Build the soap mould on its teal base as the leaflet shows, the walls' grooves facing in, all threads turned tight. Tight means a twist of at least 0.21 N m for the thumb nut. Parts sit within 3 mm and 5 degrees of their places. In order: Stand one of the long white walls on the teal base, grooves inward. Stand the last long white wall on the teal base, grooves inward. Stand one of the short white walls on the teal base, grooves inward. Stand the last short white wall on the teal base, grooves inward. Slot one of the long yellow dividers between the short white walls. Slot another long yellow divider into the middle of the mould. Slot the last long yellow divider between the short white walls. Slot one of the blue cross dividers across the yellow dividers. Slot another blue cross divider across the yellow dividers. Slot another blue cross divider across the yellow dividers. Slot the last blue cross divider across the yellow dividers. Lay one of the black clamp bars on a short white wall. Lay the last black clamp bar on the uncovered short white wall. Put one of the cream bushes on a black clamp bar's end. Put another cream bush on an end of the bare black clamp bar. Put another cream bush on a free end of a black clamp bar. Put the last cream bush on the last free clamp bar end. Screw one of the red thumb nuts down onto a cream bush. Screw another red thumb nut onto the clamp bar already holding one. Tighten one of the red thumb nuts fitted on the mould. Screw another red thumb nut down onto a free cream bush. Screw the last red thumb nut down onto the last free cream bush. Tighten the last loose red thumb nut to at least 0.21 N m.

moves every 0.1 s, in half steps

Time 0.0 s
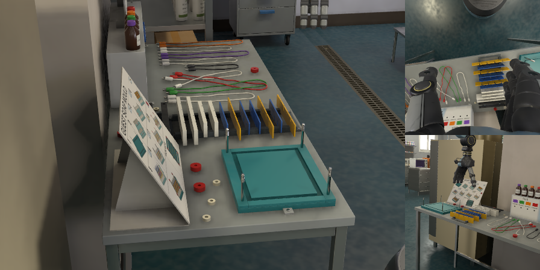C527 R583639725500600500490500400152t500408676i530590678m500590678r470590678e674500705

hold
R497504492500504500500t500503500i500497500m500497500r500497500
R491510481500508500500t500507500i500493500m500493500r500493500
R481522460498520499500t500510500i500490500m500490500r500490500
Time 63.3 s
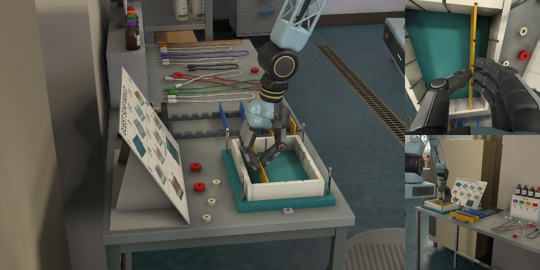C527 R532703604486599499401486491000t500488675i530509678m500510677r470510678e596533620

Rt500521489i500488495m500489495r500487494
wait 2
R500502500t500511496i500494498m500494498r500493498
Rt500501500i500499500m500500501r500500501
R502500501t500499500i500501500m500501500r500501500
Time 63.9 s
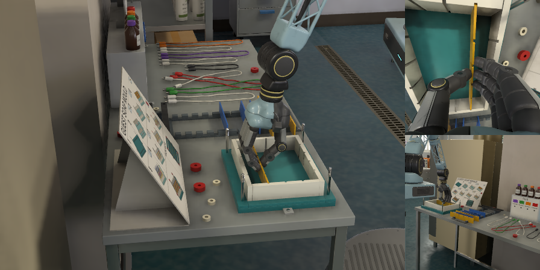C527 R532703604486599499401486491000t500487676i530510679m500510678r470511679e596533620

R502500501
R500500500t500499499i500501499m500501499r500501499
R500498500
R500496500t500498500i500502500m500503500r500502500
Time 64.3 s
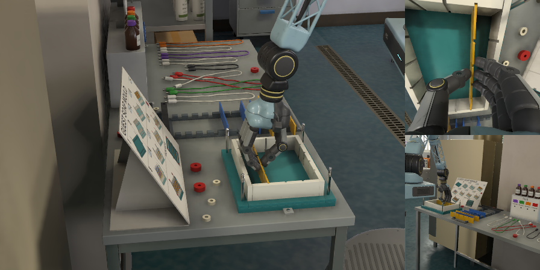C527 R532703604487599499401487491003t500485675i530511678m500512677r470512678e596533620

R500492500t500498500i500502500m500502500r500502500
R501480503m500501500
R501464507i500502500
R504438524i500502500m500501500r500501500
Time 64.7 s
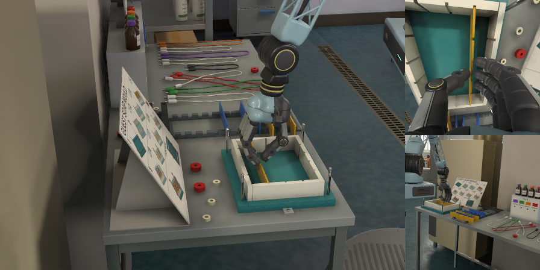C527 R532698604486599499401486491006t500484676i530513678m500513677r470514678e598530622

R507418545
R510416582
R515430611500498500500
R518452632
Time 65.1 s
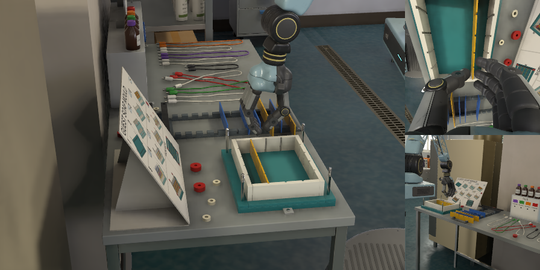C527 R535682622486599499402486490007t500484676i530514678m500514678r470514678e605517635

R518470636
R518486636
R518494632e494476574
R518500623500500500500e492482569
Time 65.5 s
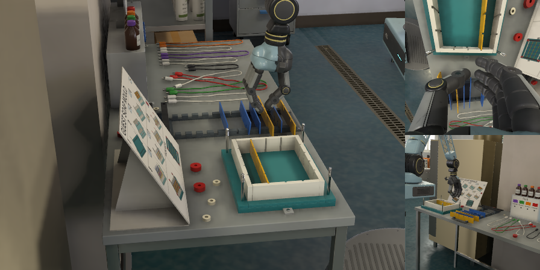C527 R539680648486599499402486490007t500484676i530515678m500514678r470514678e604510653

R516502616e491486571
R515504611e488490574
R514508606e486494568
R514510602e485498559
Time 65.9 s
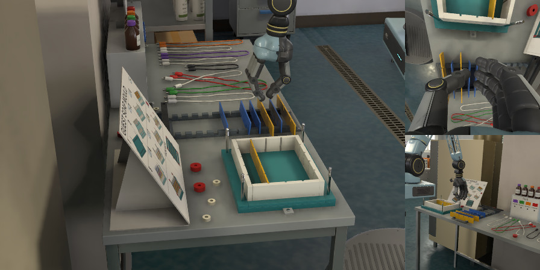C527 R542680667485599498402485490007t500484676i530515678m500514678r470514678e602507668

R514518597e479504554
R512530596e469512556
R511540594502498501500e461520564
R511552576e452530570
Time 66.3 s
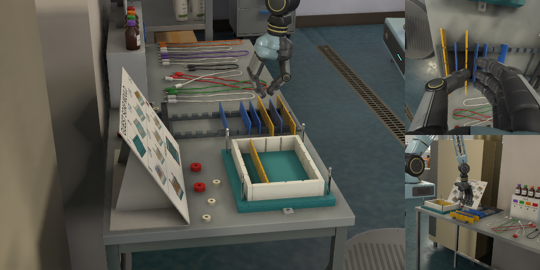C527 R545687689485599499402485489007t500484676i530515678m500514678r470514678e596510680

R509560557e446538574
R504556533e451538563
R501542516e465530546
R501522503e482516525
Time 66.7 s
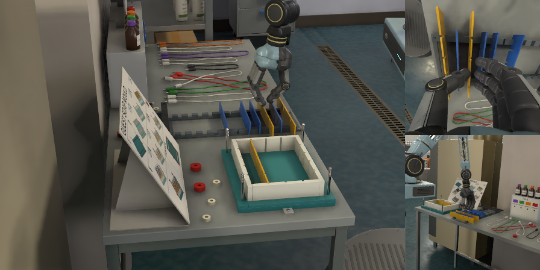C527 R546697695486599499402486489007t500484676i530515678m500514678r470514678e587516692

Re492506512
hold
hold
hold
R501516498498502499500
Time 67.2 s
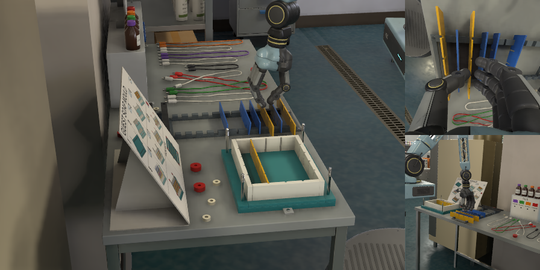C527 R546698695485599499402485489007t500484676i530515678m500514678r470514678e586517694

R499532497
R499538497
R498532499499500502500
R501524498
